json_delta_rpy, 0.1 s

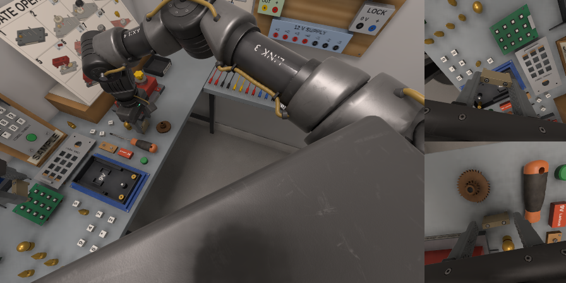R 562 28 838, 1 0 -100, -75 66 -1, 60. L 400 320 972, 0 0 -100, 100 0 0, 47. Base. Camera 109 -29 1388, 43 -21 -88, -44 -90 0

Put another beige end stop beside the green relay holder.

{"right": {"position": {"x": -0.3, "y": 0.6, "z": -3.8}}, "left": {"grip": 0.31}}
